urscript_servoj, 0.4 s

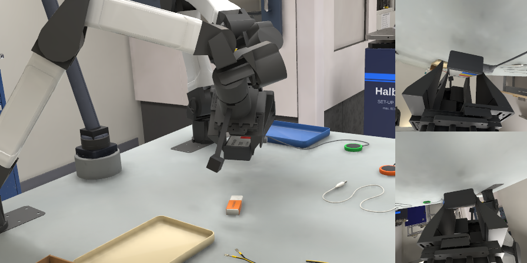R joints 47 36 74 54 47 -63, 316 103 73, -36 61 -70, -89 -46 5, 52. L joints 19 -21 139 29 60 -32, 289 150 74, 28 -63 -72, 88 47 -7, 75. Camera 910 -679 392, -64 72 -27, 76 65 -7
servoj([0.8211, 0.6223, 1.2855, 0.9479, 0.8234, -1.0936]) # right
rq_move(79) # right
servoj([0.3368, -0.3659, 2.4239, 0.5061, 1.0444, -0.5582]) # left
rq_move(1) # left

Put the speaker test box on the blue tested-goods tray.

servoj([0.8210, 0.6223, 1.2855, 0.9479, 0.8246, -1.0937]) # right
rq_move(114) # right
servoj([0.3368, -0.3675, 2.4288, 0.5031, 1.0444, -0.5582]) # left
rq_move(8) # left
